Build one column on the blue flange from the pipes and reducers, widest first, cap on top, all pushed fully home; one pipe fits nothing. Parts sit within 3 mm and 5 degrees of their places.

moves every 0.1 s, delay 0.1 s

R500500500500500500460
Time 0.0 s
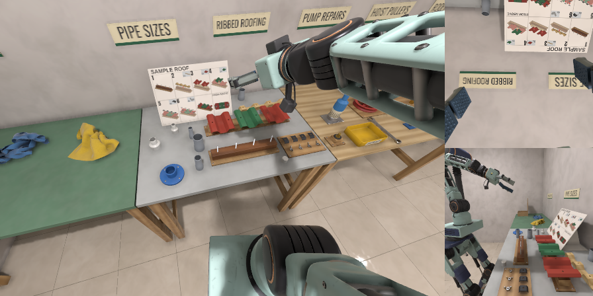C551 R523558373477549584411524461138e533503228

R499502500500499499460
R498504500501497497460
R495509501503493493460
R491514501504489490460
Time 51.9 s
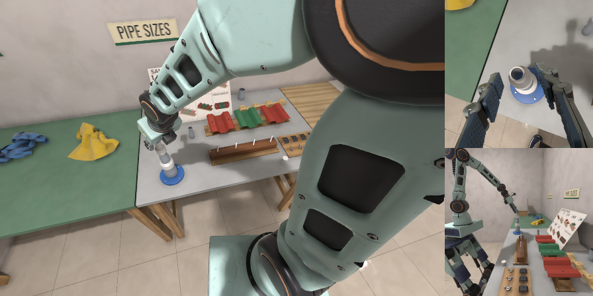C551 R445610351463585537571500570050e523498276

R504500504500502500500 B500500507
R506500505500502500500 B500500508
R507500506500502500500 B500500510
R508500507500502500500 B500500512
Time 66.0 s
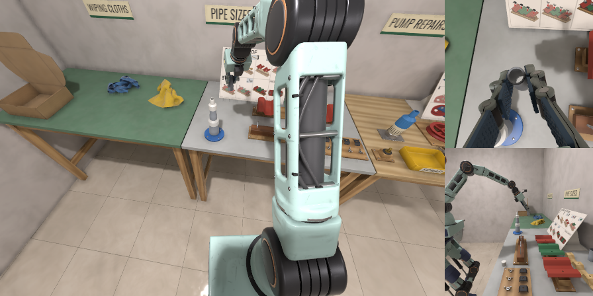C551 R509602438490583555598500518021e528517319

R466473461499495500500
R467483463499495500500
R471491467499496500500
R478500475500497500500
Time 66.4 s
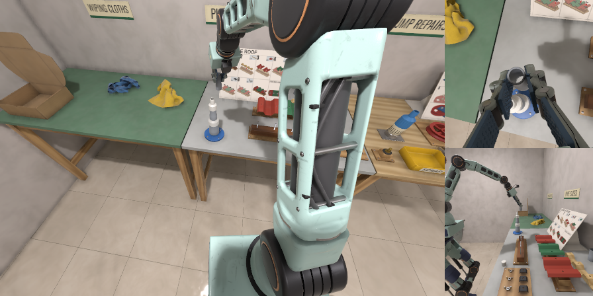C551 R495592422486583554597500524021e525508304

R485506483500498500500
R493510492
R497508497499499500500
R499505500
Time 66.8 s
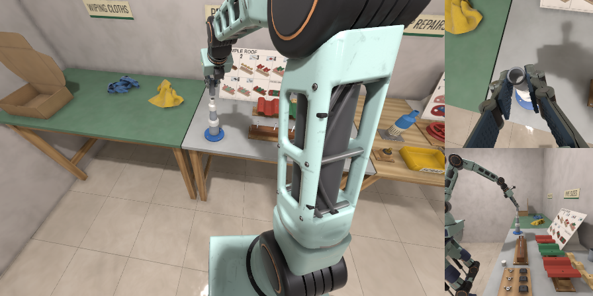C551 R490595416485583554596500527021e524505299

hold
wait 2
R500500499
R500502498
R500504497
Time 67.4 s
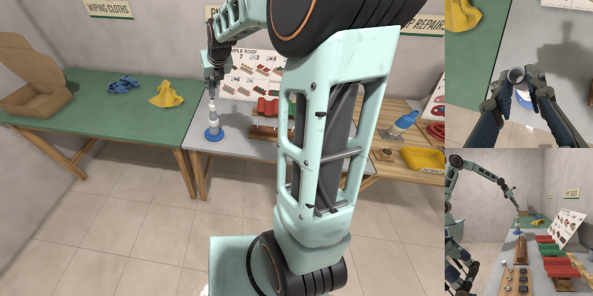C551 R489595416485583554596500527021e523505299

R500505497
R500506498
R500506500
R500506500
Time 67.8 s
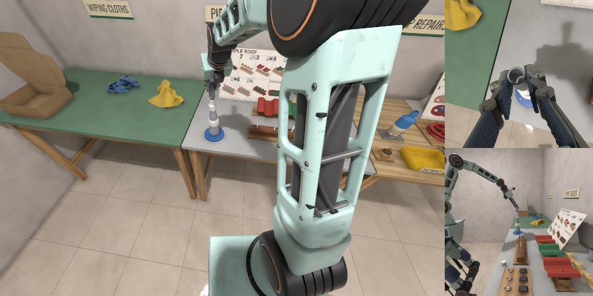C551 R489597415485583554596500527021e523505299

R500506500
R500505500
R500506500
R500506500
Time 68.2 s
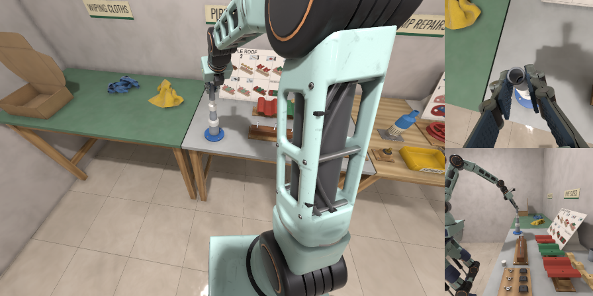C551 R489600415485583554596500527021e523506300

R500506499
R500507499
R500509499
R501510499
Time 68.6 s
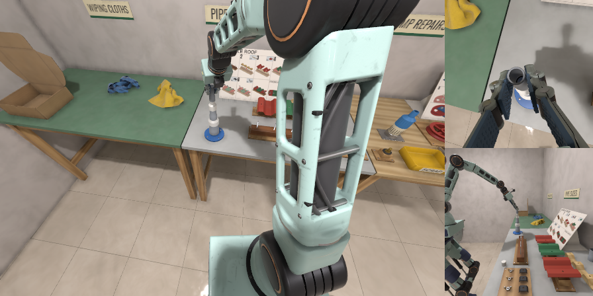C551 R489601415485582554596500527021e523506300

R501510499
R501509498
R500511499
R500512500
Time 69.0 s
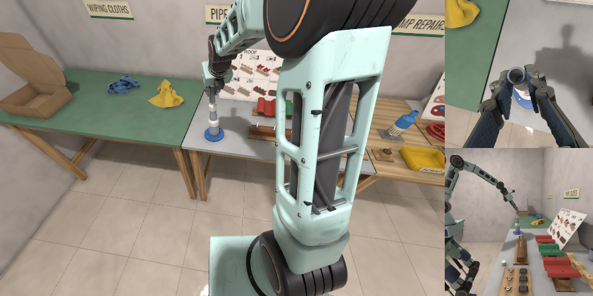C551 R490603415485582555596500527021e523506301

R500514500
R500515500
R500516499
R500518499
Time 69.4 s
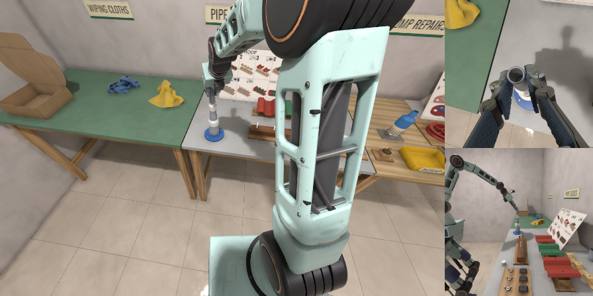C551 R489604415484582555596500527021e523506302

R500514499
R500516499
R500517499
R500519499
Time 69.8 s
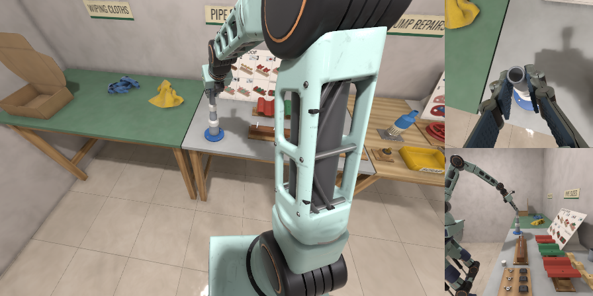C551 R489605415484581556596500527021e522507302

R499502502500500500500
hold
hold
hold
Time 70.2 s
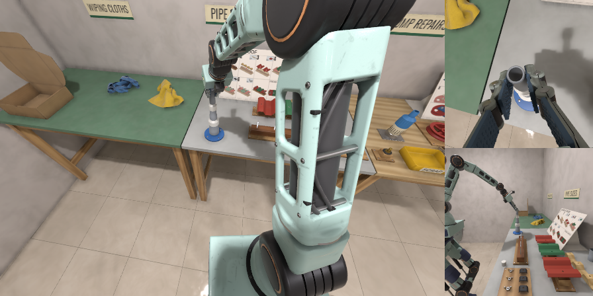C551 R490605415484581556596500527021e523506301

hold
hold
R500500501
R500499501
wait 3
R500498500500500500500
hold
hold
R500500500
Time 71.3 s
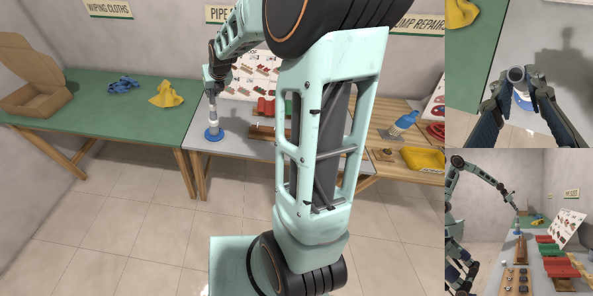C551 R490605415484582556596500527021e523506301

hold
hold
hold
R500500500500500500529
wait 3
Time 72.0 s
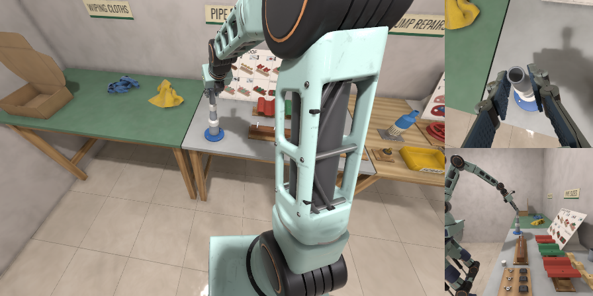C551 R489605415484582556596500527035e523506301

hold
hold
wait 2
R501495497
R502489493
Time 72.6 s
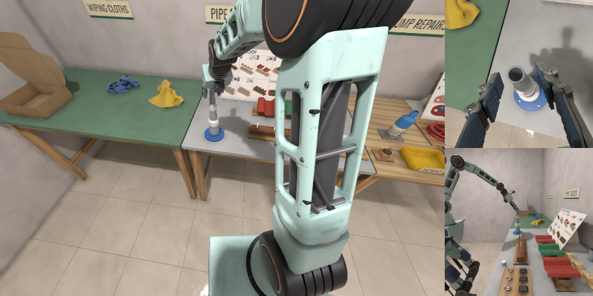C551 R490605415484582556596500527050e523506301

R504482488
R507478483500501500504
R516480480500503500500
R526486480499505500500
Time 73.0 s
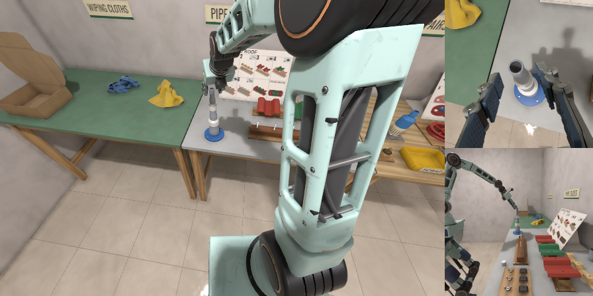C551 R491598410485581556596500527053e525503294

R538499481499509500500
R546511483498512499500
R552519485498514499500
R556523487498515500500
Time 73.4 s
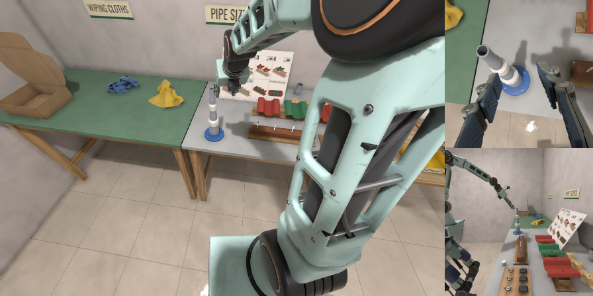C551 R506596402492582557599500515054e528500285

R557524486499515500500
R557524486499515500500
R555523486498515500500
R556523486498515499500
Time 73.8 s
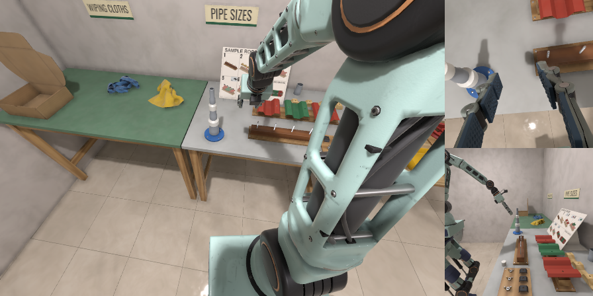C551 R531606396504583556600501492054e530499283

R556524486498516499500
R557524486499516500500
R557524486499515500500
R556523486498515500500
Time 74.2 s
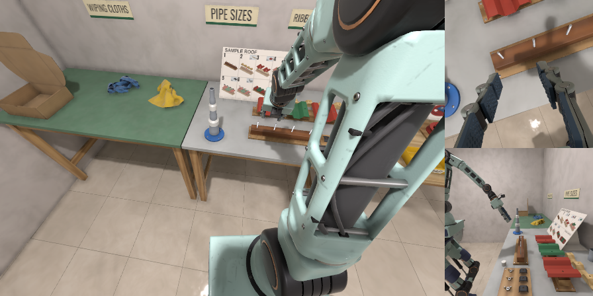C551 R555617389516584552595500470054e532500287

R556523486498515500500
R556523487499515500500
R557524486499515500500
R557524486499515500500
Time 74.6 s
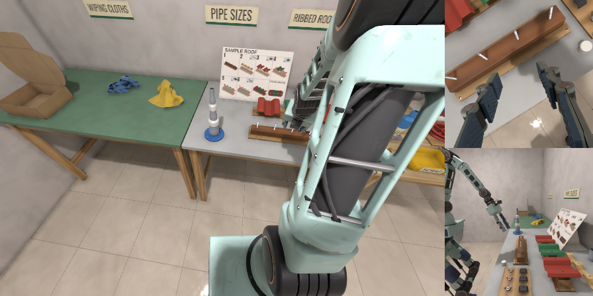C551 R579627383526585545586500450054e536504296

R554524486499515500500
R550525487499514500500
R541528491499511500500
R532531494500508500500
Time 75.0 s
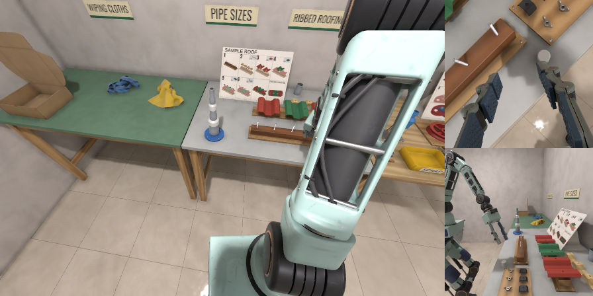C551 R603638377534586537573500432054e545510307

R519531498500505500500
R510529501
R504522502
R502514501
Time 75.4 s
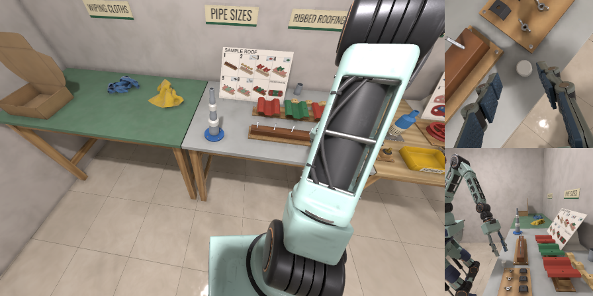C551 R613651376537587533567500426054e552518316

R500506501
hold
hold
hold
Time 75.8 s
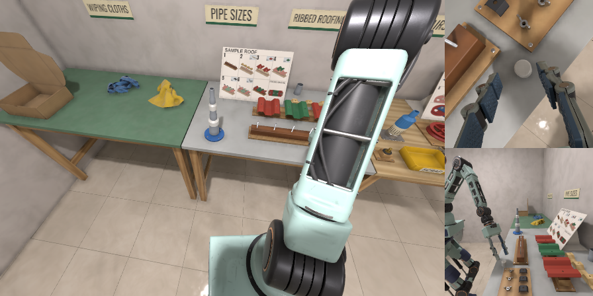C551 R613655376537587534567500426054e553520319

R503504500
R505510500500500500490
R508516502
R509519504
R508517504
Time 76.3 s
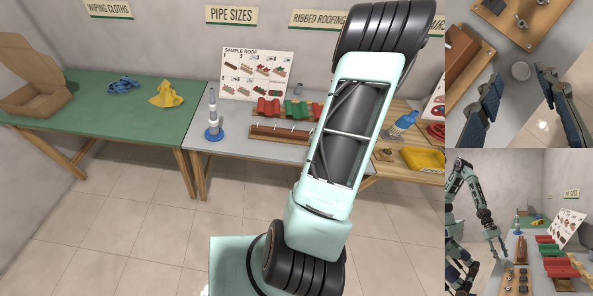C551 R615659377537587534567500426044e556523321

R505510503
R502504501
hold
hold
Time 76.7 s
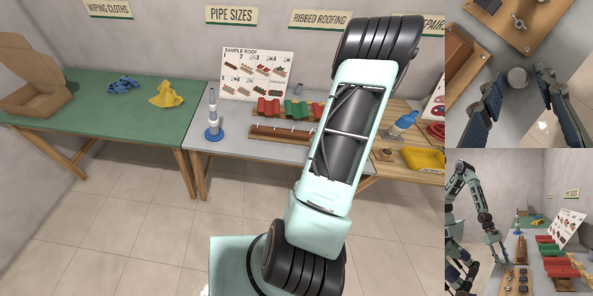C551 R618664378537587534567500426044e559527324

R500500500500500500460
R500500500500500500460
R500500500500500500460
R500500500500500500465
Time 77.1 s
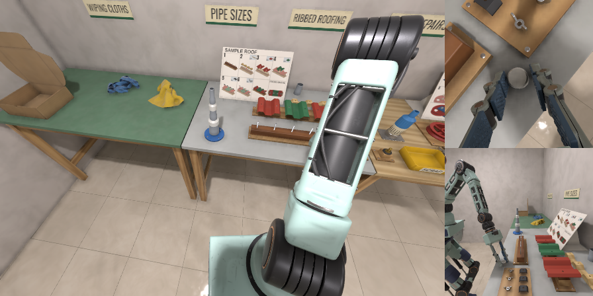C551 R618664378537587534567500426029e559527324

hold
hold
hold
hold
R500494500
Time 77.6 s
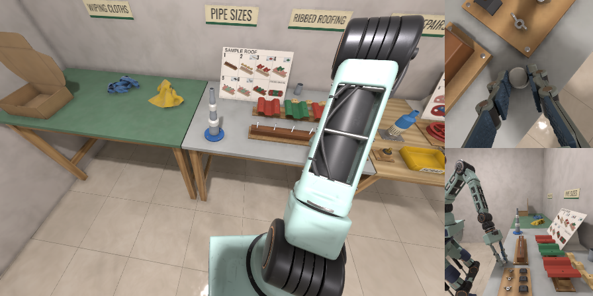C551 R618664378537587534567500426026e559527324

R500487500
R500476500
R499467500
R497458501
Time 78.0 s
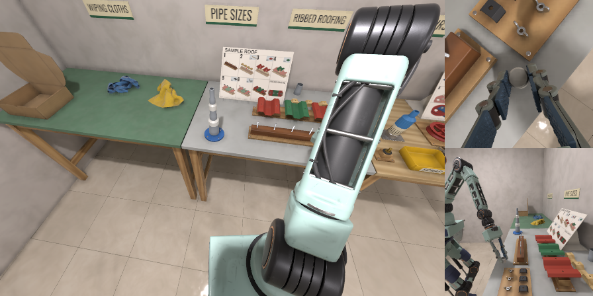C551 R618657378537587534567500426026e557524321

R493453502500499500500
R485454504500496500500
R475458507500493500500
R463461511500491500500
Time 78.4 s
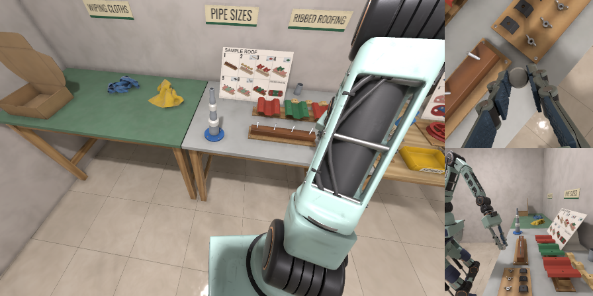C551 R613637379536586536570500429026e551513309

R455465513499489500500
R451467515499488500500
R451468515500488500500
R450469515500487500500
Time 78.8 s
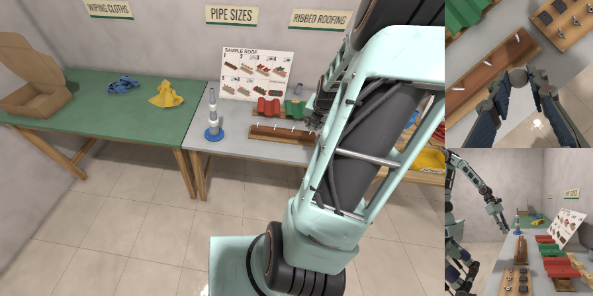C551 R593621385530587540581499441026e542505298

R447470516500487501500
R447471516500487501500
R447473516500486500500
R447474515500486500500
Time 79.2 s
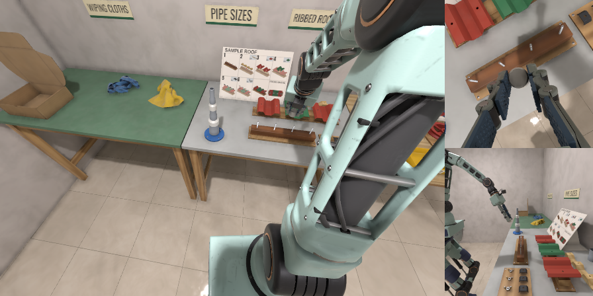C551 R571608392521587545591500458026e537501288

R447475516500487501500
R446477516500487501500
R446478516500486500500
R443479517500485500500
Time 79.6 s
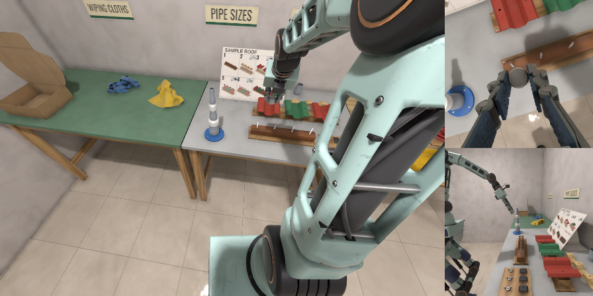C551 R547597399512587549597500477026e534500285

R442480517500486500500
R444483517500486501500
R443485516500485501500
R443487516500486501500
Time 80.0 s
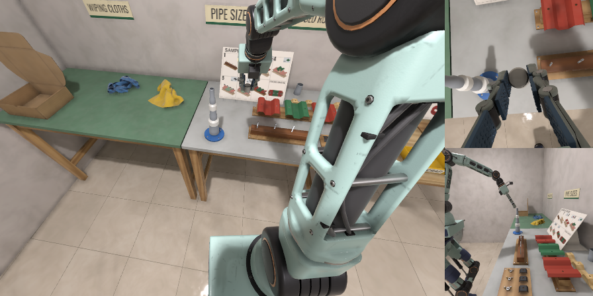C551 R522589406501587549600499499026e531500287

R442490517501486500500
R445494516501486500500
R452499514501488501500
R466505510500491501500
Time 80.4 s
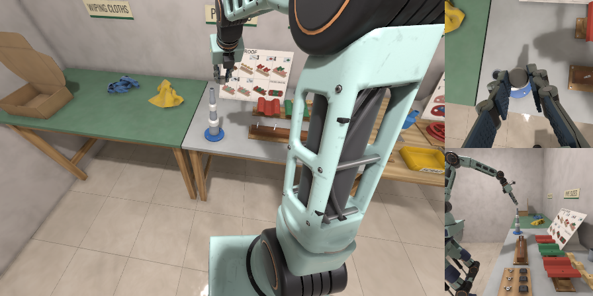C551 R498586413491587549598499519026e527503295

R477510507500494501500
R487511503501497501500
R496508501
R500504500
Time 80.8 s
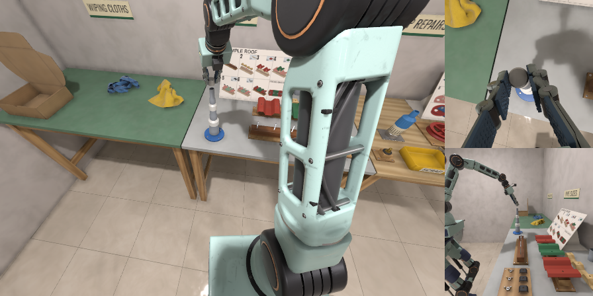C551 R489589415487587548596500527026e525506300

hold
hold
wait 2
R500503500
R500505499
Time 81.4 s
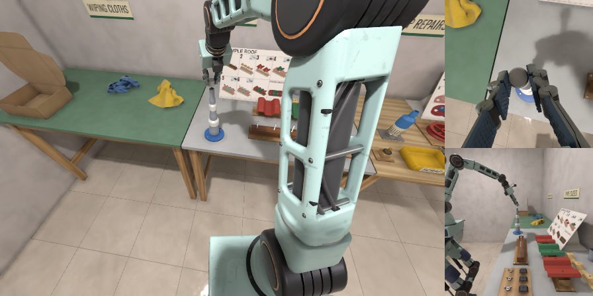C551 R489590415487586548596500527026e525506301

R501506499
R501505500
R501505500
R500506500
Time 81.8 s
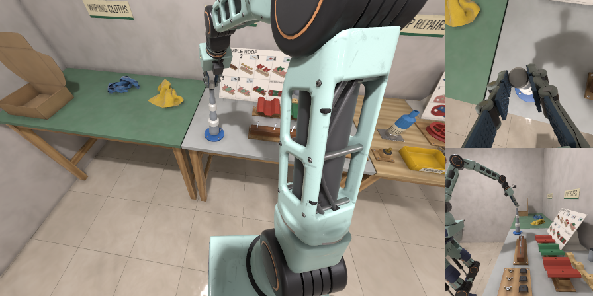C551 R489592415487586548596500527026e525506301

R500506500
R500506500
R500506500
R500505500
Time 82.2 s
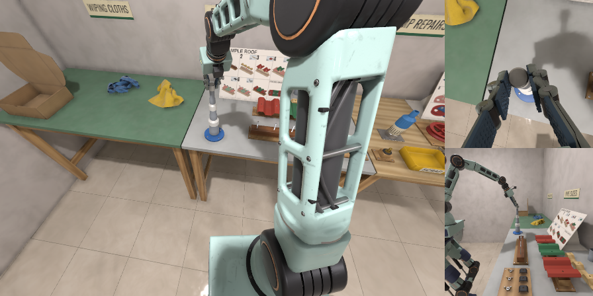C551 R490595415487586548596500527026e525506302

R500506500
R500508499
R500509499
R500510499
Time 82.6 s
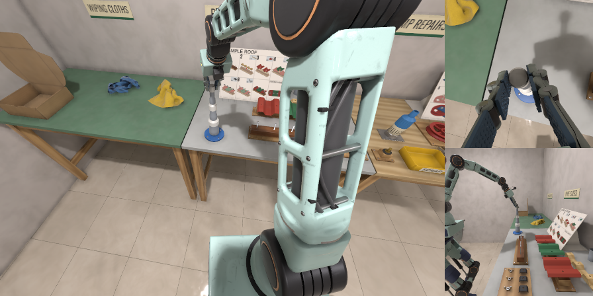C551 R490597415486586549596500527026e525506302

R500509499
R500510498
R500512499
R500513500
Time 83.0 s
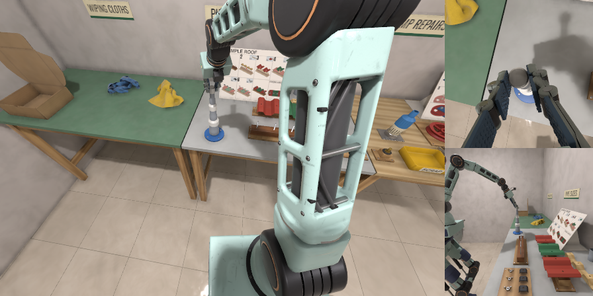C551 R489598415486586550596500527026e525507302

R500515500
R500516500
R500517500
R500515500
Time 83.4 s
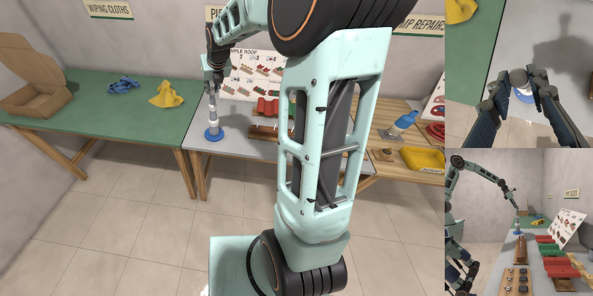C551 R489599415486586550596500527026e525507303

R500516499
R500518499
R500519500
R500502502499500500500
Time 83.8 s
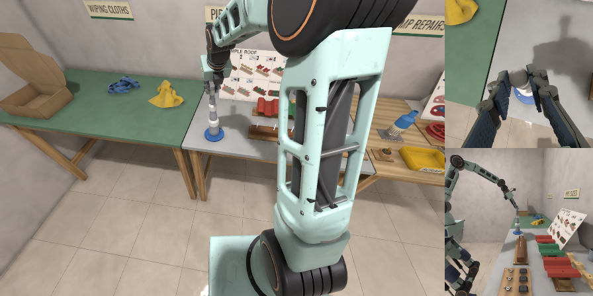C551 R489600416486585551596500527026e524507303

R500502501498500499500
hold
hold
hold
hold
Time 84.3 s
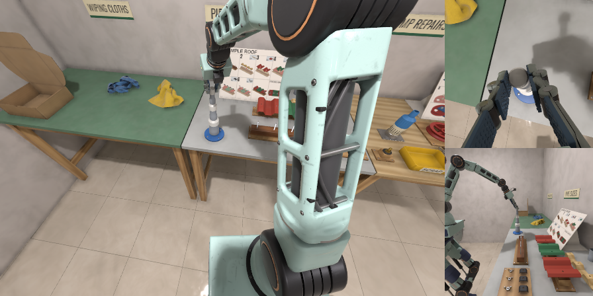C551 R490599415486586549596500527026e525507302

R500500499498499499500
R500499499
R500498500499500500500
hold
hold
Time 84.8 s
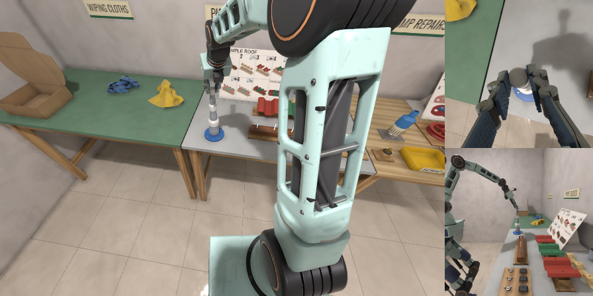C551 R490599415487587548596500527026e525507303

hold
hold
R500500500
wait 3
R500500499500500500529
hold
hold
